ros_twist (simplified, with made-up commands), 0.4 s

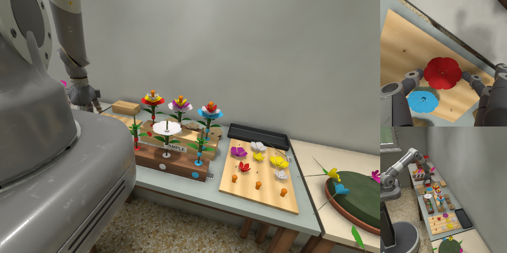R 548 382 39, 2 1 -100, 86 50 2, 91, tips 0 -60 176, 30 118 163, 0 54 178, -30 115 165. Base. Camera -23 -204 451, 85 19 -49, 27 -96 8

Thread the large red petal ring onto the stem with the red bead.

twist: {linear: {x: -0.005, y: -0.017, z: 0.066}, angular: {x: 0.00, y: 0.00, z: 0.02}}
gripper: {position: 0.076}
thumb: {thumb_x: 0.000, thumb_y: 0.000, thumb_z: 0.000}
index: {index_x: 0.000, index_y: -0.009, index_z: 0.007}
middle: {middle_x: 0.000, middle_y: -0.003, middle_z: 0.000}
ring: {ring_x: 0.000, ring_y: -0.002, ring_z: 0.002}
cmd_vel: {linear: {x: 0.000, y: 0.000}, angular: {z: 0.000}}
